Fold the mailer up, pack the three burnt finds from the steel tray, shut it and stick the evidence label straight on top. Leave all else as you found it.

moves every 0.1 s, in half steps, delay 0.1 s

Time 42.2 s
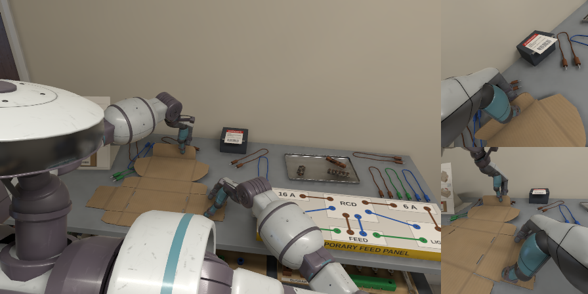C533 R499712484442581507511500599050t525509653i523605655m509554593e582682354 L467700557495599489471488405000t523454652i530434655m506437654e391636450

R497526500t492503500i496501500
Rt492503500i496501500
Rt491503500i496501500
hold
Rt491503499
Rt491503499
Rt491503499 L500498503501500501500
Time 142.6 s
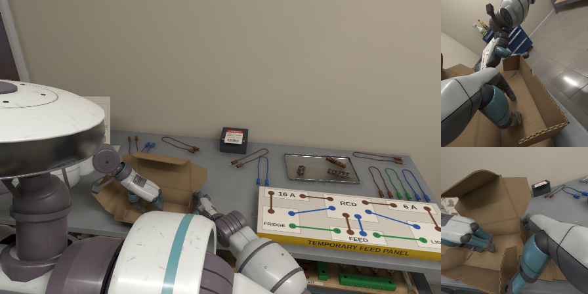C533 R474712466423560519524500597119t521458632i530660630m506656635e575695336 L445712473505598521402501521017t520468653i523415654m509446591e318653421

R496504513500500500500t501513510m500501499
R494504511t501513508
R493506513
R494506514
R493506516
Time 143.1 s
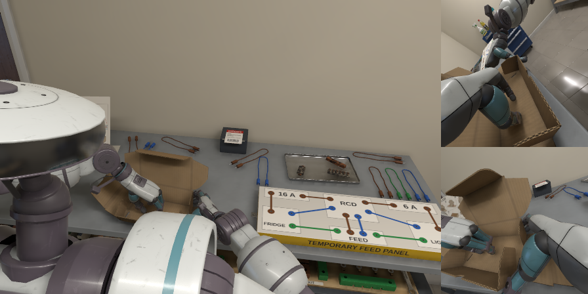C533 R475712467422560518523500597119t519467641i529660630m505656636e576694338 L445712473505598521402501520017t520468653i523415654m509446591e318653421

R493506516
R493506516
R492508514t503505504i501498502m500498500
R490508516t503508504i500492506m500495502
R490508516t503505502i500495504m500497502
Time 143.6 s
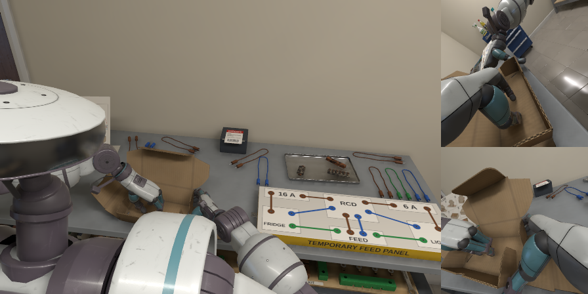C533 R475711469422560517522501597119t518466640i529659630m505655636e576694339 L445711473505598521402501520017t520468653i523415654m509446591e318653421

R489506514t503503501i501498502m500500501
R486506514m500501500
R487506516i501499501
R487506516
hold
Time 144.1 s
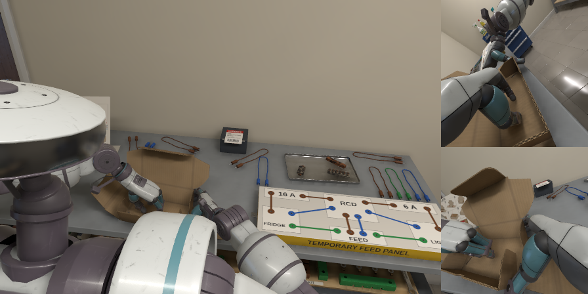C533 R474711470422560517522501598119t517463637i529656633m505653637e575694341 L445711473505598521402501520018t520469653i523415654m509446591e318653421

R489506511m500499500
hold
hold
Rt505506505i501500500m500501500
hold
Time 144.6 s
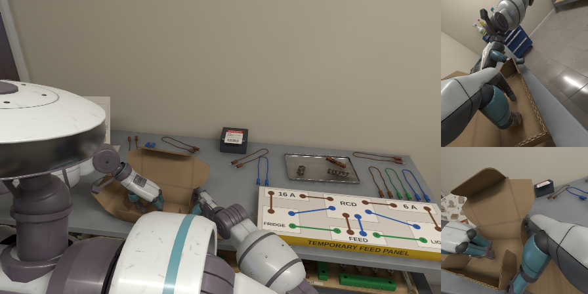C533 R474711471422560517522501598119t516461636i529656633m505653637e575694341 L445711474505598521402501520018t520469653i523416654m509446591e318653421

hold
Rt505507504
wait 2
R492508508
R494508508
R496508507
R499508507
Rt504508506
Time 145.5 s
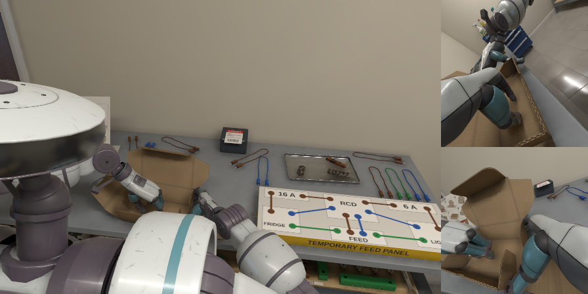C533 R474711471422560517522501598119t518460635i530656633m505654637e575694341 L445712474505598521402501520018t520469653i523416654m509446591e318653421

Rt503508506m500499500
Rt503508506i500499501
R494508508t503509505i500498501
Rt503507504i500499500
Rt502505503i500501499m500501500
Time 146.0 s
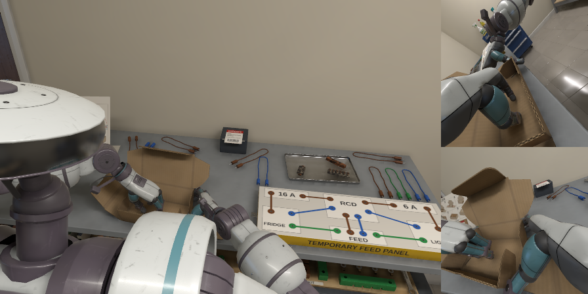C533 R475711471422560517522501598119t519462637i530655634m505653637e575694341 L445711474505598521402501520018t520469653i523416654m509446591e318653421

hold
Ri500501500
R496508507
R499510507
hold
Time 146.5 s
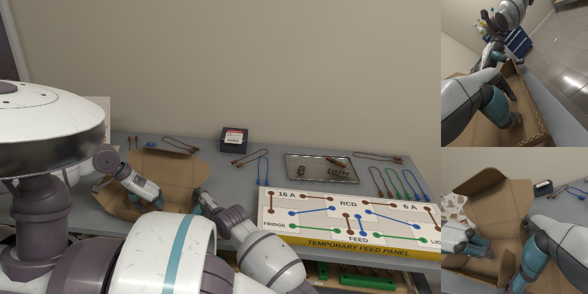C533 R475711471422560517522501598119t519462637i530657633m505654637e575694341 L445711474505598521402501520018t520469653i523416654m509446591e318653421

hold
hold
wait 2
R499508507
R500508506
hold
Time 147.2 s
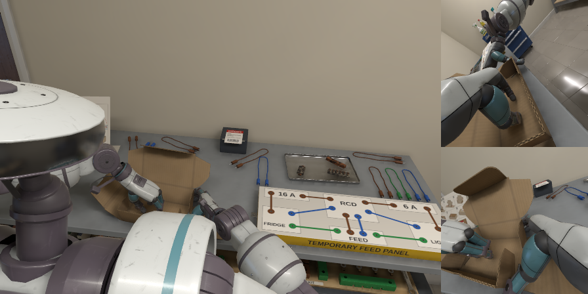C533 R475712471422560518523500597119t520463637i530657633m505654637e575695340 L445712474505598521402501520018t520469653i523416654m509446591e318653421

hold
R499506507
hold
hold
R500508506
hold
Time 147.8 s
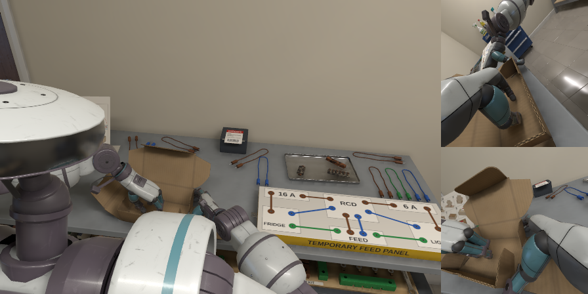C533 R475712471422560518523500597119t520463638i530657633m505654637e575695340 L445712474505598521402501520018t520469653i523416654m509446591e318653421

R501508507
hold
hold
R500506506
hold
hold
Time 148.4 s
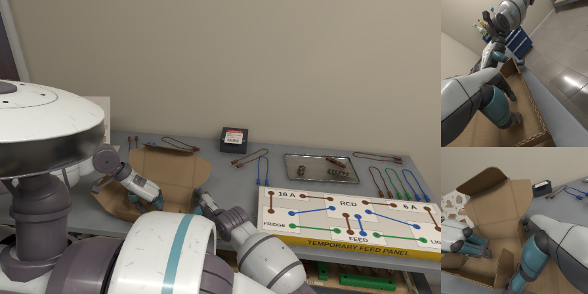C533 R476713471422560519523500597119t520464638i530657633m506654637e575695340 L445712474505598521402501520018t520469653i523415654m509446591e318653421

R501502504
R503500503
R504496501
R503496500
R501498501
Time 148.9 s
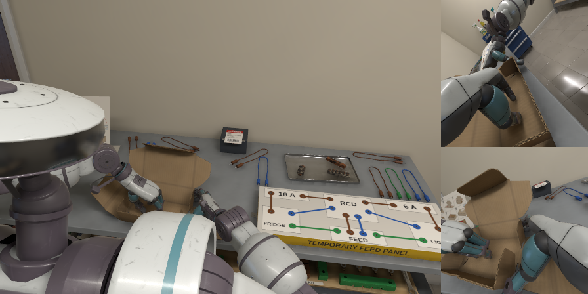C533 R476711470422560519524500597119t520466639i530657633m506654637e575695339 L445712474505598521402501520018t520469653i523415654m509446591e318653421

hold
Rt502501501
hold
hold
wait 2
Rt489507504i502495505
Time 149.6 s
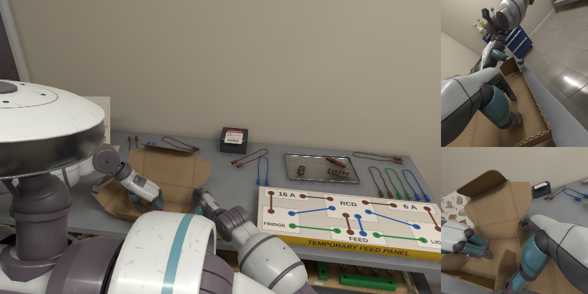C533 R476711470422560519524500597119t520466640i529657633m506654637e575694339 L445712474505598521402501520018t520469653i523415654m509446591e318653421

Rt489508505
Rt493506504i502496504
Rt501501501i501498502
Rt503499500i500499501
Rt502499500
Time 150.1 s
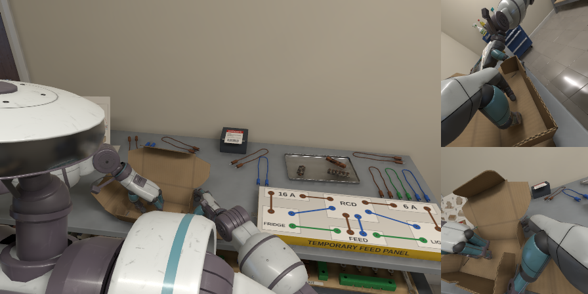C533 R476711470423560519524500597119t511472643i531654637m506654637e575695339 L445712474505598521402501520018t520469653i523415654m509446591e318653421

Rt500500501i499498502
hold
hold
hold
hold
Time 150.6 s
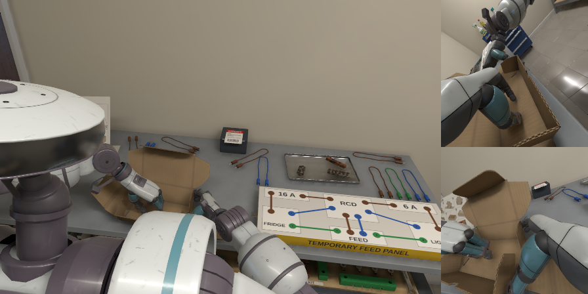C533 R476711470423560519524500597119t509471644i530654637m506654637e575695339 L445712474505598521402501520018t520469653i523415654m509446591e318653421

Ri500499500
Rt500499500i500501500
Ri500501499m500501499
Rt500496498i500501499
Ri500501499m500502498
Rt500494496i500503497m500503497
Rt502494495i500504495m500505496
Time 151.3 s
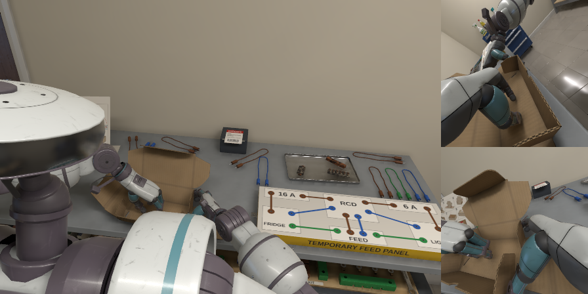C533 R476711470422560519524500597119t508471644i529657635m506655635e575694339 L445712474505598521402501520018t520468653i523415654m509446591e318653421

Rt508491493i501505494
Rt507493495i501503496
Rt507491491i500500499m500501499
Rt507492492
Rt506495493i500499501
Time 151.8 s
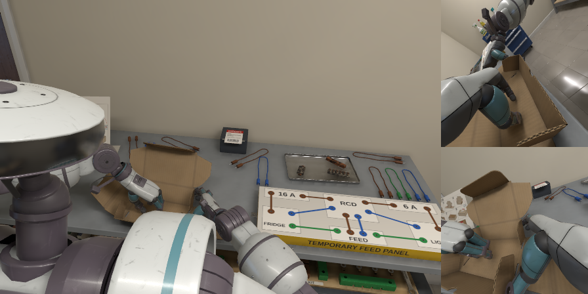C533 R476711470422560519524500597119t517457633i530661629m505660632e575694339 L445712474505598521402501520018t520468653i523415654m509446591e318653421

Rt504499498
Rt502500499
R499504499t502500499i500499501
R494506492
R492506489499502501500t502499499
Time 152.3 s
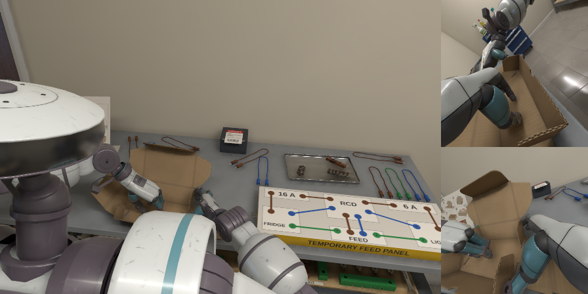C533 R476711469423560519524500597119t521456630i530661630m505660632e575695338 L445712474505598521402501520018t520469653i523415654m509446591e318653421

R490506493i500498501e496506493
R490506499
hold
Ri501498502
Rt503499499i501497502
